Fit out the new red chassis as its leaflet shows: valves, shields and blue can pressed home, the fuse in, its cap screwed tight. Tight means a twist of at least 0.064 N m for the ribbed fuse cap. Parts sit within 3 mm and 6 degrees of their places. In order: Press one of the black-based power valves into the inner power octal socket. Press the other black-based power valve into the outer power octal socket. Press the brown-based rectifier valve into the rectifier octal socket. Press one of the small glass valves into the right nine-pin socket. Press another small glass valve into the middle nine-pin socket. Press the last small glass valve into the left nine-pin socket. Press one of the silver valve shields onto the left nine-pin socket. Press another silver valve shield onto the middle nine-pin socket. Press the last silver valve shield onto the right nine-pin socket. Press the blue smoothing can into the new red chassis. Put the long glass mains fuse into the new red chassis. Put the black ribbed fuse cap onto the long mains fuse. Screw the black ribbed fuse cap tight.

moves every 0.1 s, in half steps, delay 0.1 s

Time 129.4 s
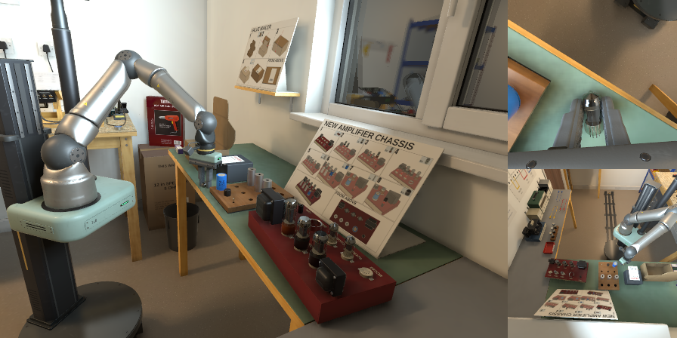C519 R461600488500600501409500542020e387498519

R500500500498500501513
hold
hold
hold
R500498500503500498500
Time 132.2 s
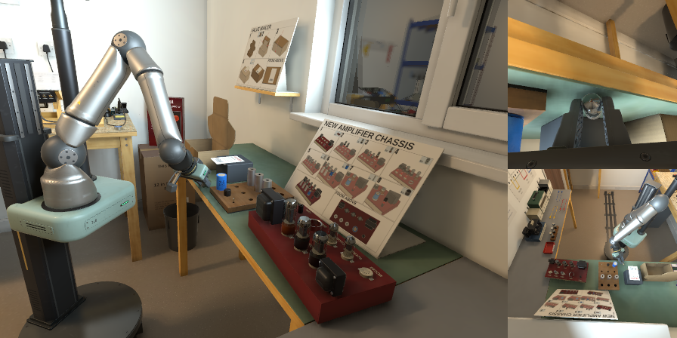C519 R460598488530570565409500543021e401486488

hold
R500500500500500500493
R500500500500500500504
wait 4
R500494500
R500486500499498498500
R502470499496494493500
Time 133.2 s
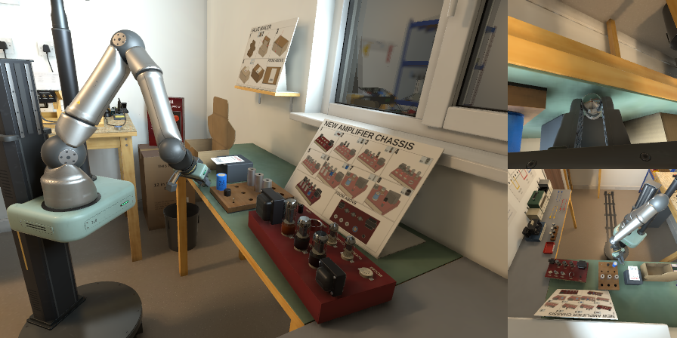C519 R460597488530570565409500542020e400486488

R505454497492490486500
R508442493487482478500e446468476
R513438490482474469500e442468469
R516438488479470464500e442470460
R520436486478468462500
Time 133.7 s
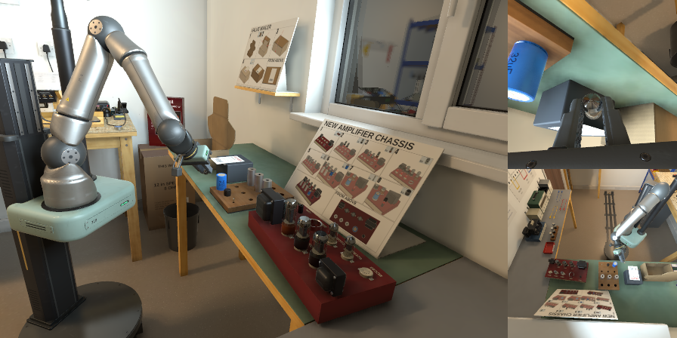C519 R463582487534571562406523525020e388478482

R523440484476468463500
R526446480475470466500
R527452479475470466500
R529454478475468466500
R534458475474468467500
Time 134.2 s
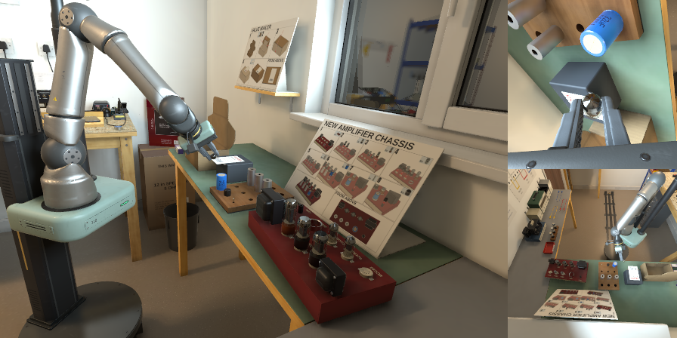C519 R470566481541572556421558484020e375472469

R538464473472468468500
R539472472472468468500
R540478470472468468500e519506517
R540486470472468468500e527510522
R540494470470470469500
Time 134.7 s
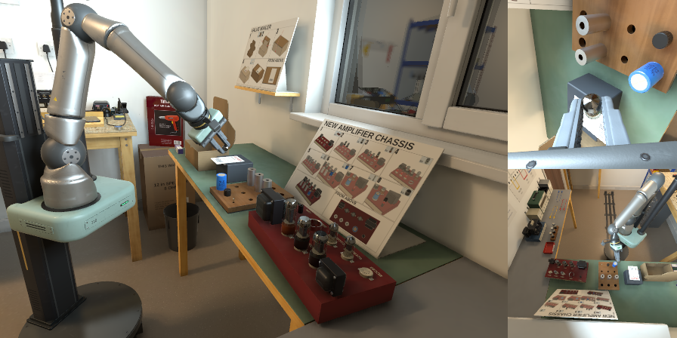C519 R480559473546573551449569449020e377473470

R542502469468468470500
R544508468468468470500
R541518471469468472500
R537524472468468473500
R535532473465468472500
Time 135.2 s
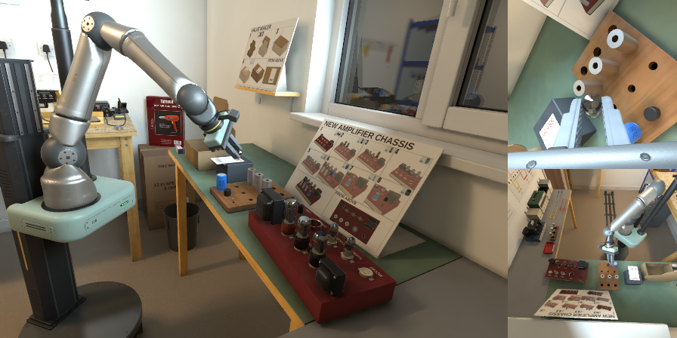C519 R493562464553573544492555417020e390477475

R532538475465468472500e543520514
R529544478466468474500
R526550480464468475500
R522552482464468475500
R519554484465468476500
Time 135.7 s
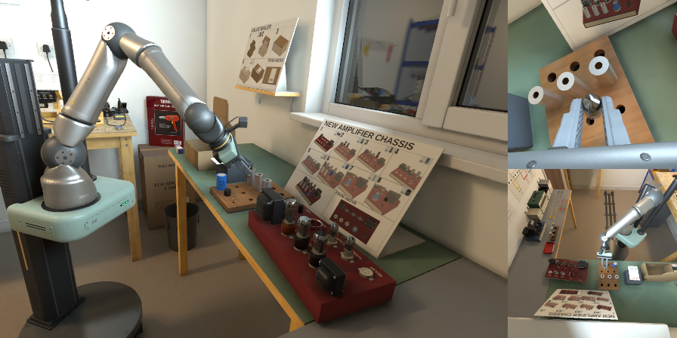C519 R500573459558572537527526407020e400482478

R514556487468472481500
R509552492475478485500e533524513
R505538497485488490500
R502522499494496497500
hold
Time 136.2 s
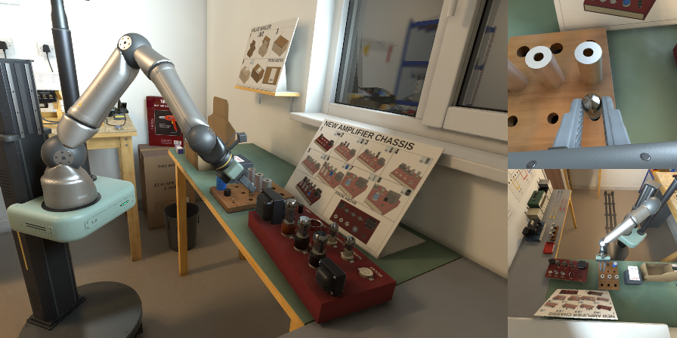C519 R503586456561572533547500412020e409489480

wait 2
R500500500
hold
R499502498
R499504498
R500506500
R498508501
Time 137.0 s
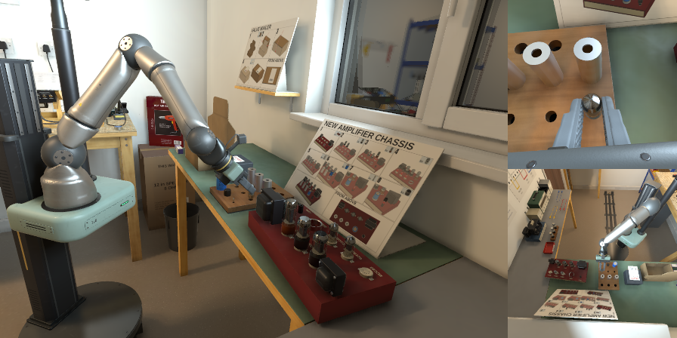C519 R503587456561572533547500412020e410489480

R498508501
R500506500
hold
hold
hold
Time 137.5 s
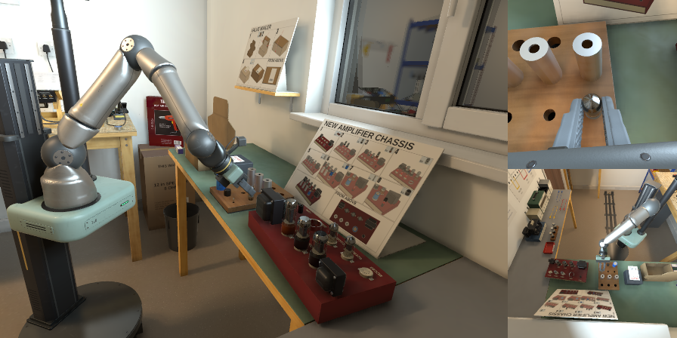C519 R503588456561572533547500412020e411489480

hold
R500502500
R500504500
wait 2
R500500500500500500513
hold
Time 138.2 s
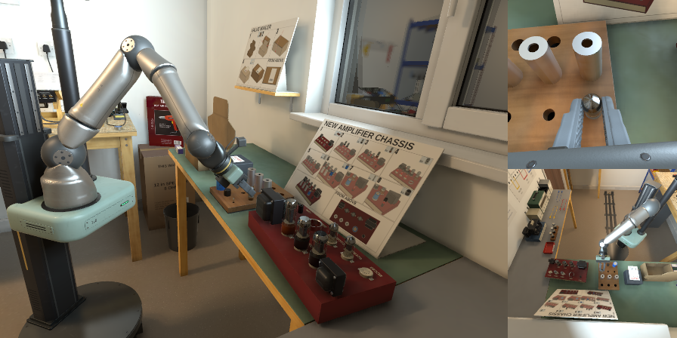C519 R503589456561572533547500412021e411490480

hold
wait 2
R500500500499504498500
R500500500499510498500
R501500502501520497500
R503498501502528496500
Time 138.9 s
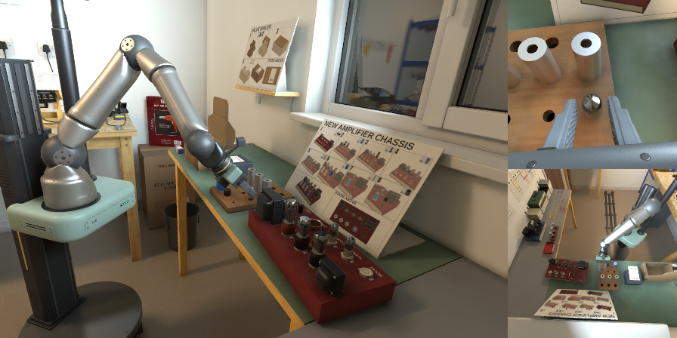C519 R503589456563572530544499410033e410489481

R503498501501532497500
R502498499501536497500
R502498499501538497500
R502498499501538497500
R502498499500534496500
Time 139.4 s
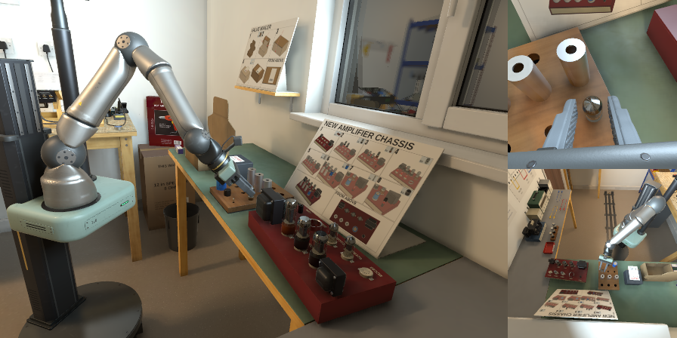C519 R503588456571569510513500401033e404487486

R502498499500530496500
R502498499501524497500
R502500499499514498500
R500500500499506498500
hold
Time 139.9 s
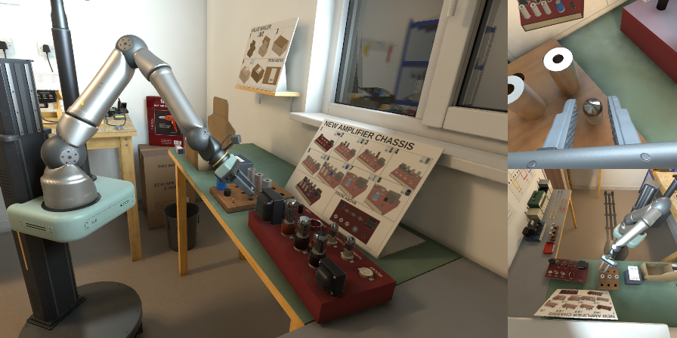C519 R504588456574567491488500401033e401489494

hold
hold
R496498500501496502500
R488496500499490503500
R478494501499482503500
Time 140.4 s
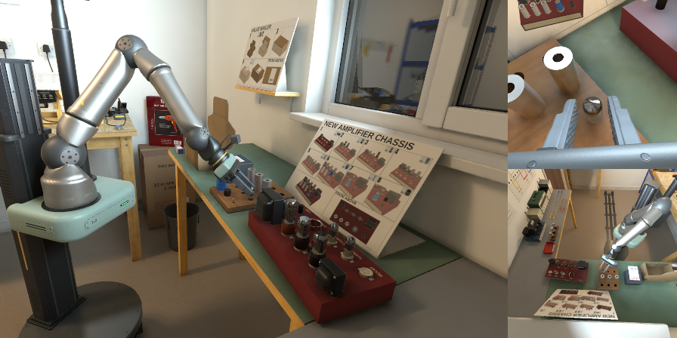C519 R503588456573567492490500401033e401488494

R467490503499474503500
R460488498500468504500
R459488496500464504500
R465488492501458502500
R475488489501454502500
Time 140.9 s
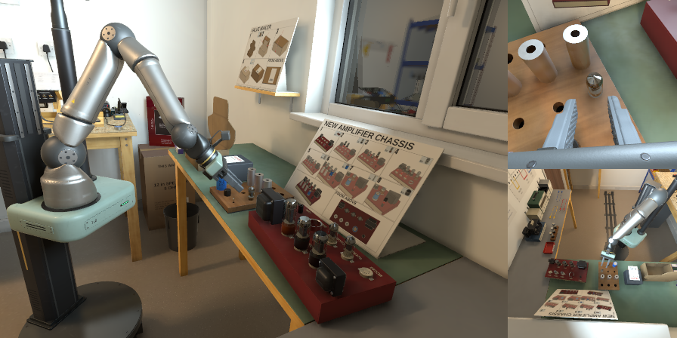C519 R492584456570569516523500403033e396481480

R494488485500454500500
R512490488502456499500
R528496493503458498500
R537500497504464495500
R531504501502476496500
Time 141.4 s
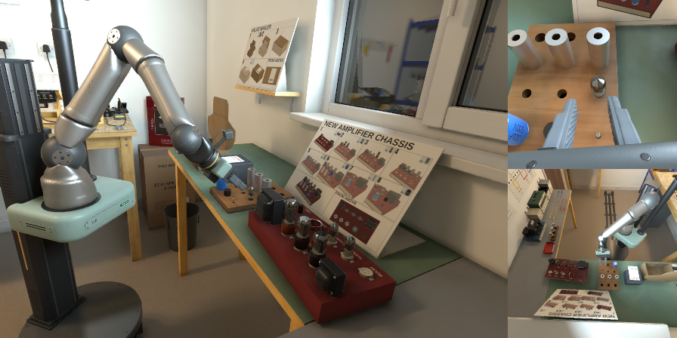C519 R495582453560568542557500418033e405484475

R518504503501488497500
R509502504
hold
R500500500500500500500
hold
Re504504507
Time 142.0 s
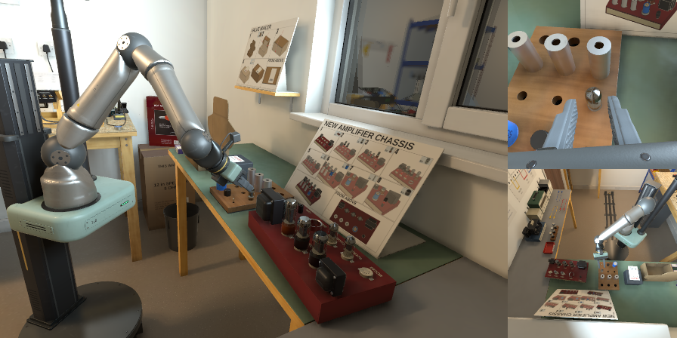C519 R499583454557567548564500423033e412489473

R504502502
R507504505500498500500
R511510507
R513514511500498500500
R513516511500498500500
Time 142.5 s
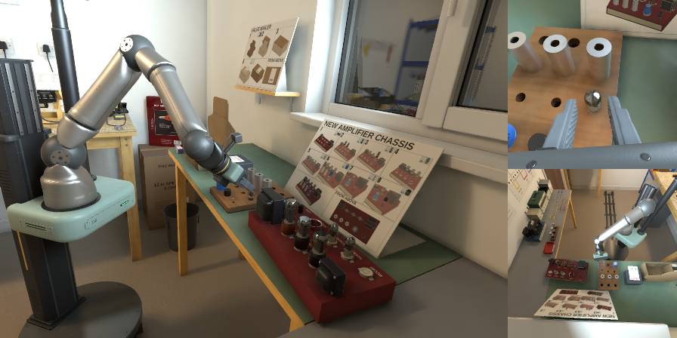C519 R500584454556567548565500424033e414490474

R512514509
R511512507
R509506507
hold
hold
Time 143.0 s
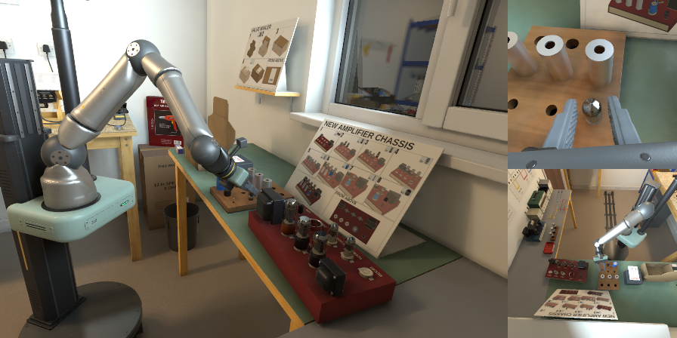C519 R504588457556567549566500424033e417493475

R500502500500500500493
hold
R500500500500500500493
hold
R499500498500500500493
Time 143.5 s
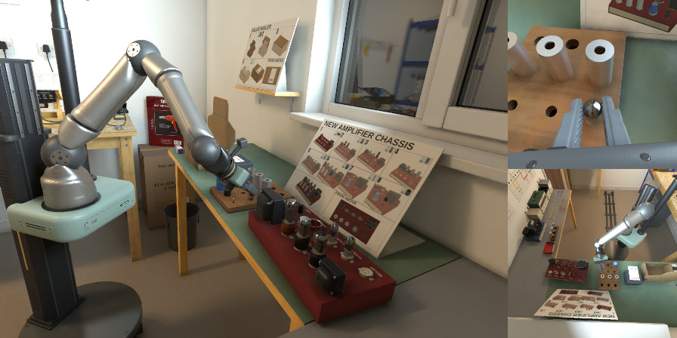C519 R504588457556567549566500424020e417493475

hold
R500500500500500500493
R499500503500500500504
hold
R500500500
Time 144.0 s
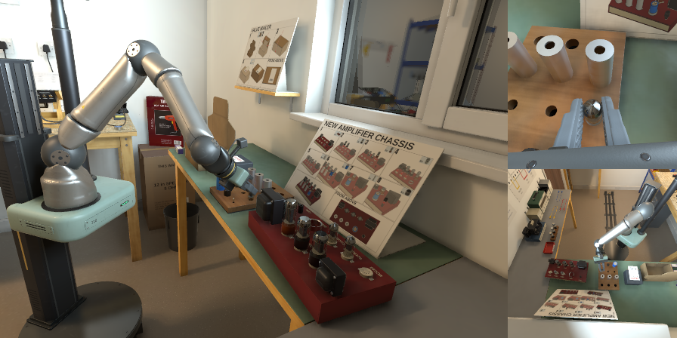C519 R503588457556567549566500424019e417493475

hold
hold
hold
R500500500500500500514
hold
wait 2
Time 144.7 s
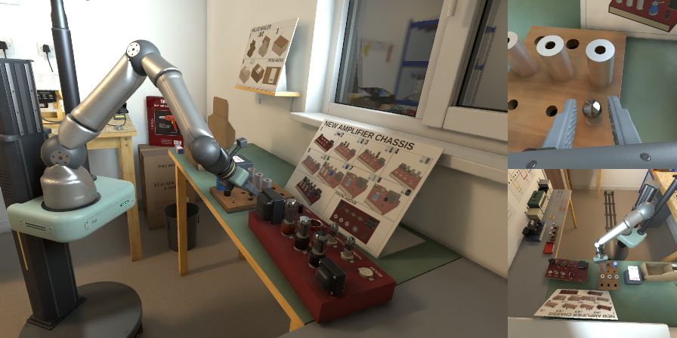C519 R503588457556567549566500424033e417493475

R500500500500502500500
R500500500500508500500
R500500500500518500500
R502498499500528500500
R501500497500534500500
R499502498500540500500
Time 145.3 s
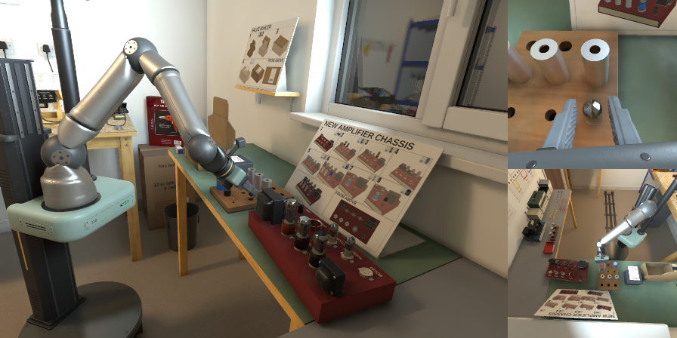C519 R504588457563567539552500415033e412490478

R499500498500540500500e469486530
R500500500500540500500
R502500499500540500500
R499500498498540501500
R501500497498540501500
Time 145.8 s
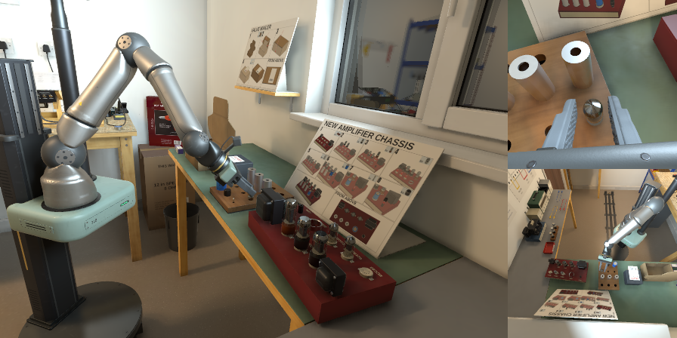C519 R504588457573567515520501402033e406487484

R502500499500538500500
R500500500500530500500
R500500500499520498500
R499500498499512498500
hold
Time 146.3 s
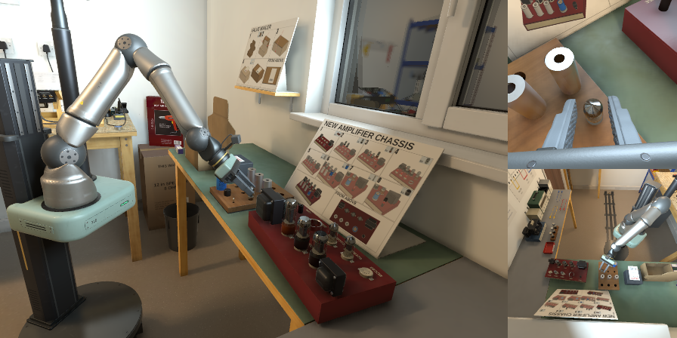C519 R504588456574567492489500401033e401488493

hold
hold
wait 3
R500500500500500500467
hold
hold
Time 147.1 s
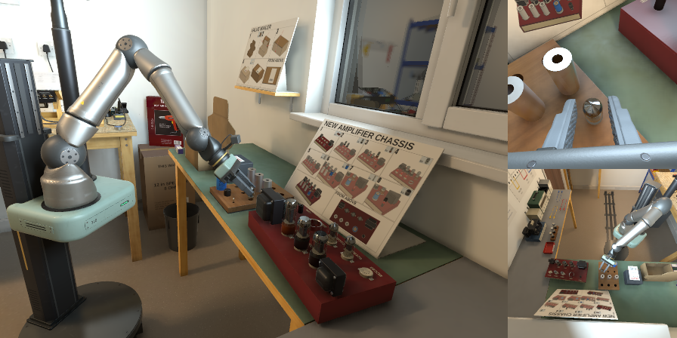C519 R503588456574567491487500401028e401488494

hold
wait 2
R500496500
R500486500e500484496
R501470502e501470497
R500458500e499460498
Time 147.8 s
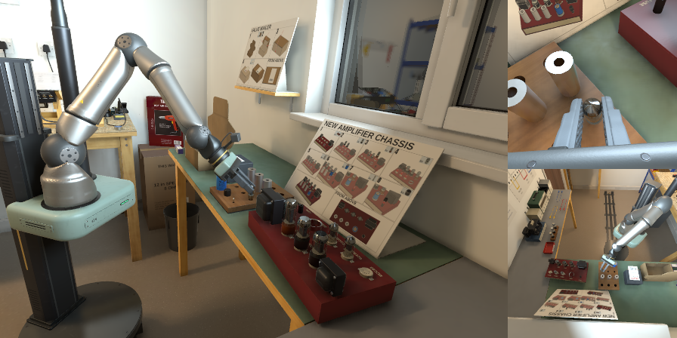C519 R503585456574567491487500401019e401487494

R500450500e493452492
R500452500e495452491
R500458500e499458498
R500460500e501460502
R500458500e500458500
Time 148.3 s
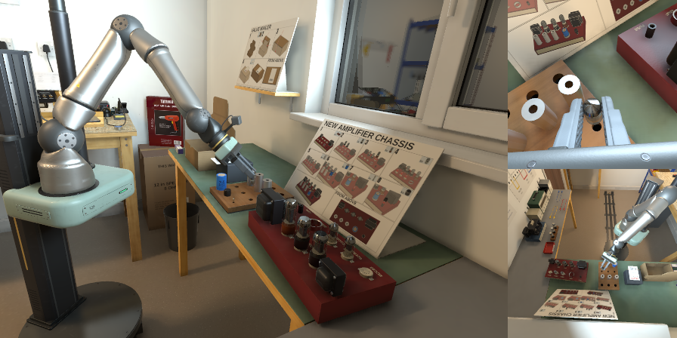C519 R504573456574567491487500401019e400475492

R500460500e500460500
R500462500e501462502
R500462500e502462503
R500466500e506464506
R500476500e509474511
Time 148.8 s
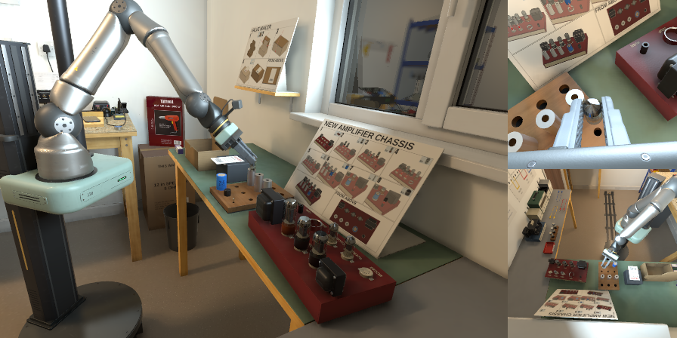C519 R504561456574567491487500401019e400463492

Re507488508
hold
hold
hold
hold
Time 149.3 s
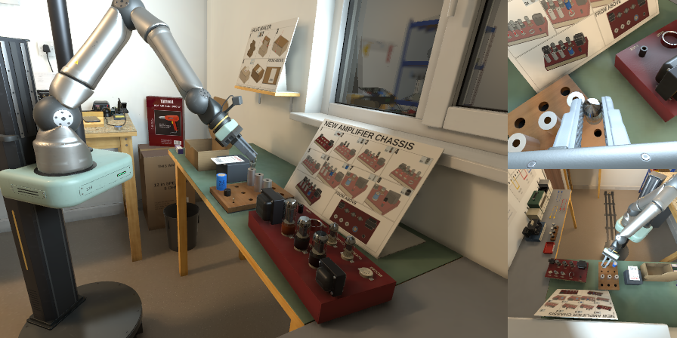C519 R503560456574567491487500401019e401460494

R505488493
R512474481
R523462464
R532454449
R542452434
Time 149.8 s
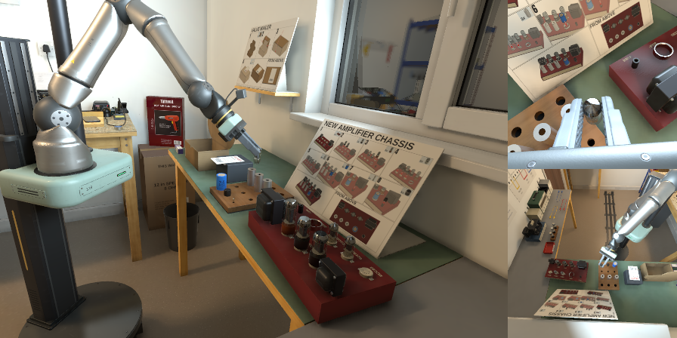C519 R507553450574567491487500401019e401457487

R548456423500502500500
R551466417
R553476416500502500500
R553486416
R553490416500504500500
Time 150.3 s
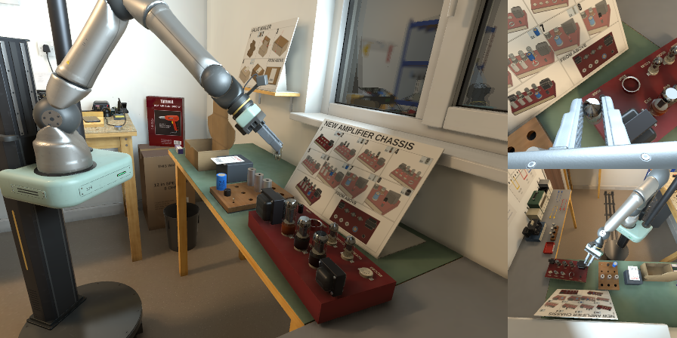C519 R521544428573567490486500401019e407456469

R554494415500504500500
R554500415e562550480
R553506416500504500500e561552474
R550512420e558554464
R550518420499504498500
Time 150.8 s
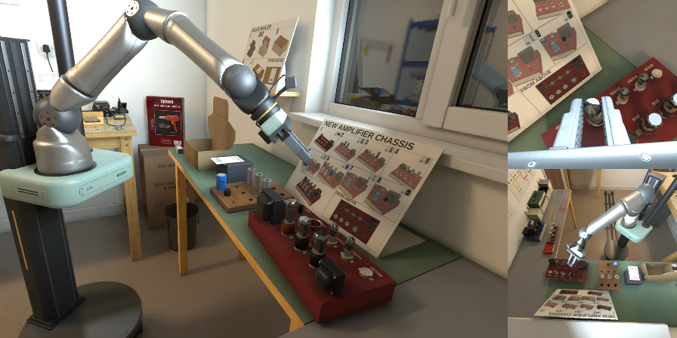C519 R536544405572568487482500402019e424469463

R552524419
R552530419499502498500
R550538420500504500500
R547548426
R544554433499502498500
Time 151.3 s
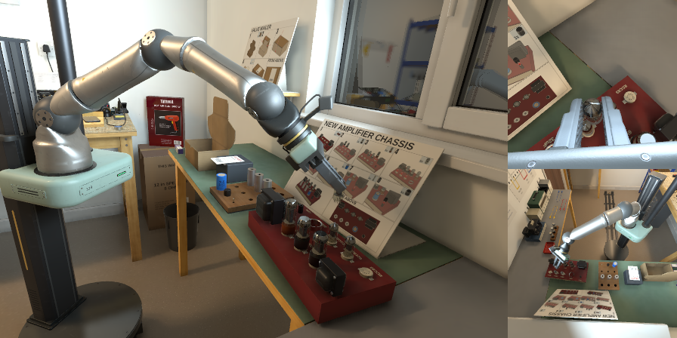C519 R551554380572568485480500402019e441493445

R537556444
R530556460
R522550473
R516542484
R512528493
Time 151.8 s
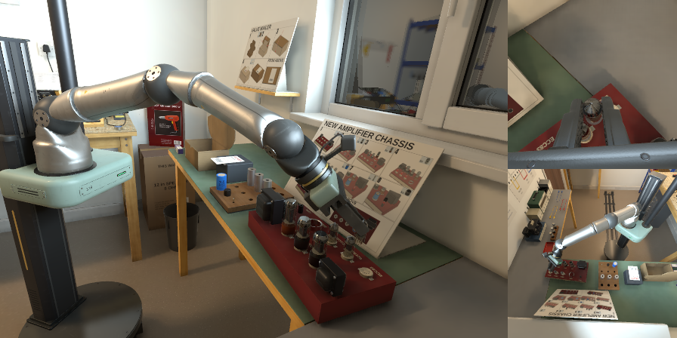C519 R558568370572568484479500402019e445509434

R509518499
R504506500
hold
hold
hold
R501502495
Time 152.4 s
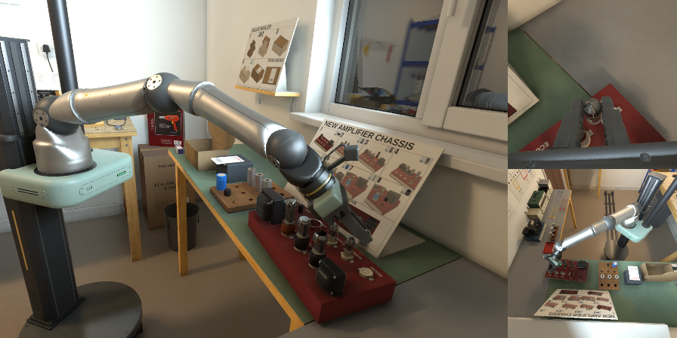C519 R560571370572567484479500402019e446514431

R502504487
R504508479
R505510474
R505516476
R503516482501502497500
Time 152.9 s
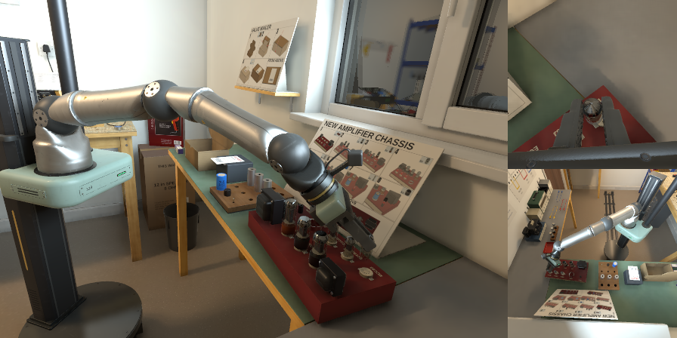C519 R560573365572568484479500402019e445521425

R502512492
R501510497500500500500
R500504500
hold
R500500500
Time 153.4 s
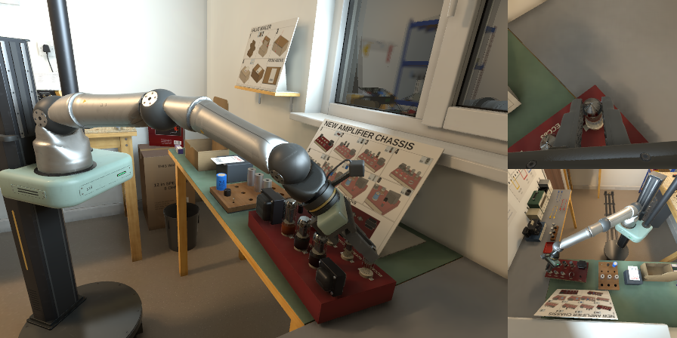C519 R561576363572567484478500402019e445523424

hold
hold
R500500500
R501504502
R503508501
R502510499
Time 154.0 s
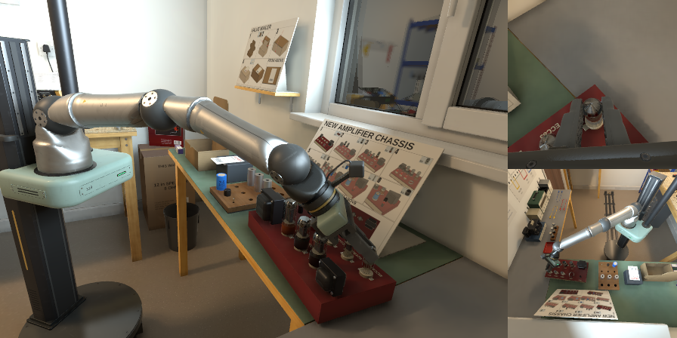C519 R561576363572567484478500402019e445523424

R499508498
R498508501
hold
hold
R500506500
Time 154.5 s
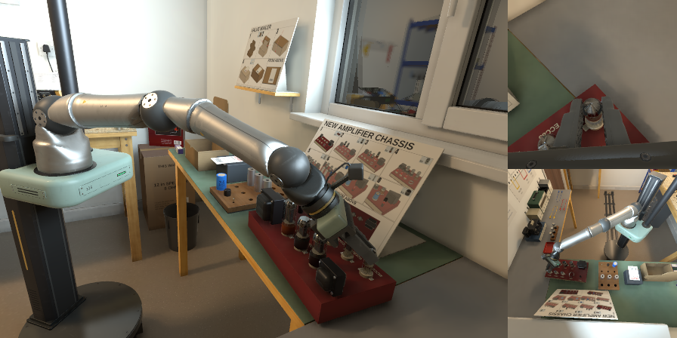C519 R561577363573566484478500402019e445524424

hold
R498504501501498502500
hold
hold
R497504499500504500500
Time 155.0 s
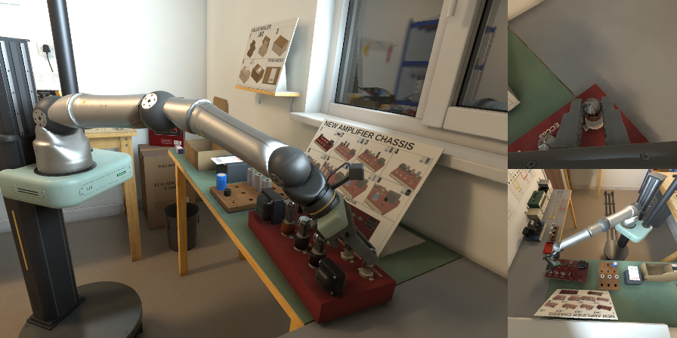C519 R561577363573567485479500402019e445524423

R499504498
hold
R502500499501498502500
R502500499500496500500
hold
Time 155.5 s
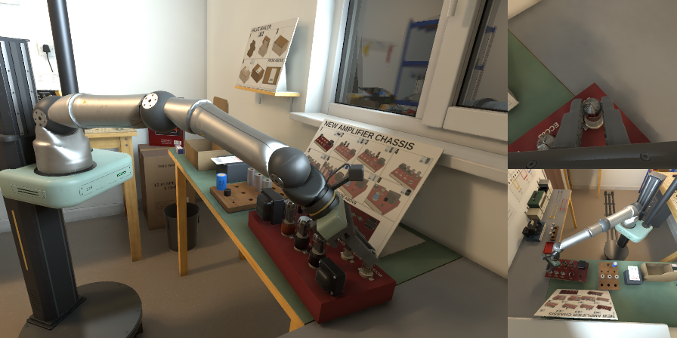C519 R561578363572567484478500402019e445525423

R500504500500502500500
hold
hold
hold
R500504500
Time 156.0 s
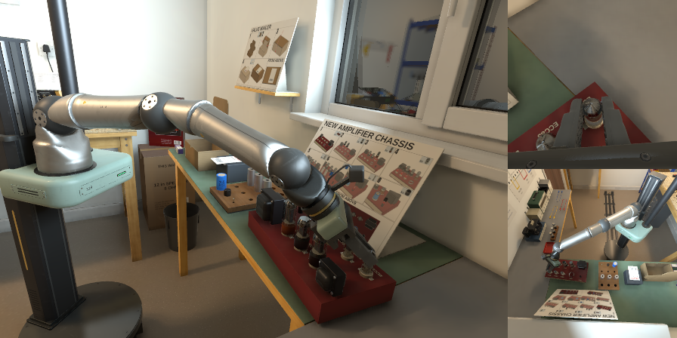C519 R561578363572567484478500402019e445525423

R500510500
R500516500
R500524500500500500500
R500530500
R500534500
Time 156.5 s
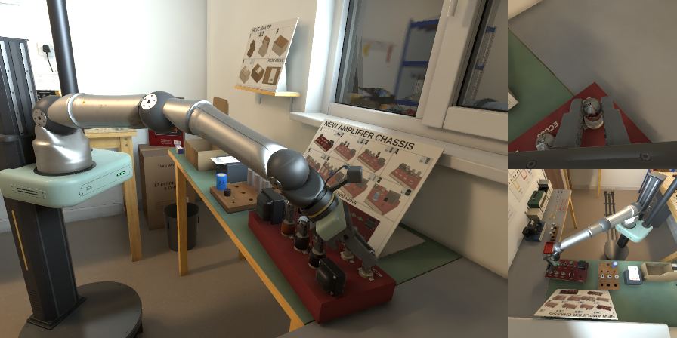C519 R561578363574566484478500402019e445524424

R502532499
R502530499
R502520499
R502510499
R502502499
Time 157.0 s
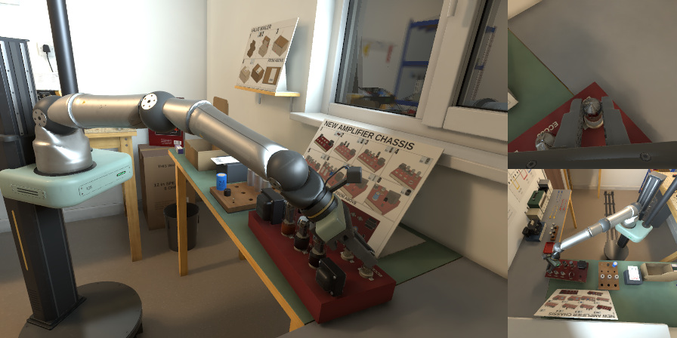C519 R561579363573566484478500402019e445524423

R502496499
hold
hold
R502494499500500500510
hold
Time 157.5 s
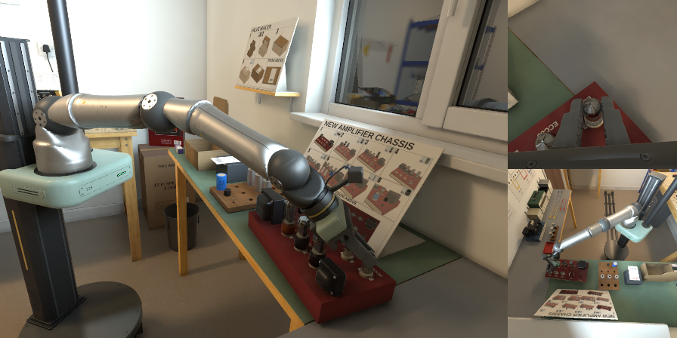C519 R561579363573567484478500402019e445524423

hold
R498502501
R496498500e504498511
R492492502e503484517
R483482507
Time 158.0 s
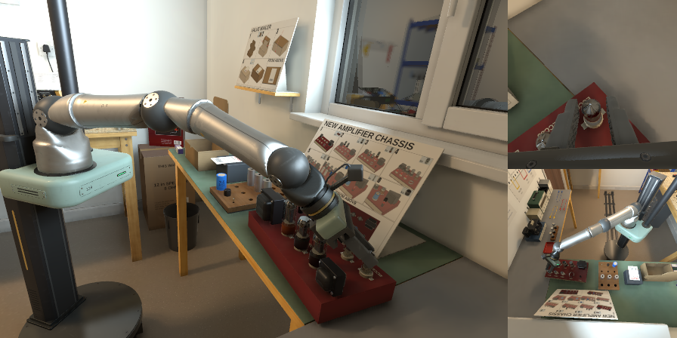C519 R560577363573567484478500402029e445524424

R474468511500500500503
R472458523
R475454536
R471452554501498502511
R466452569499496503500
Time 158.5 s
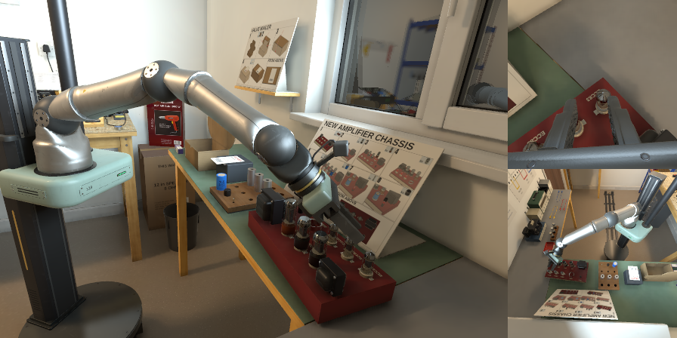C519 R554567369573567484479500402043e444507433

R460456582499488503500
R457466590500478504500e467424547
R455474593501472506500e465434539
R455482601501466506500e463438531
R455488601500464504500e463444524
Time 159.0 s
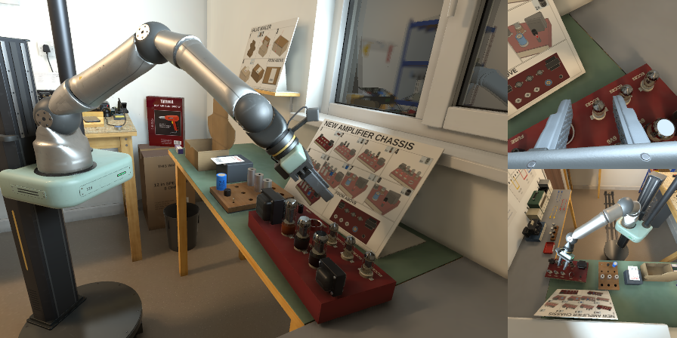C519 R541557396572569500500500400043e434481449

R454494596501466502500e464452521
R455502598501466502500
R454506599501466502500
R454510599502466499500
R453514594503466498500
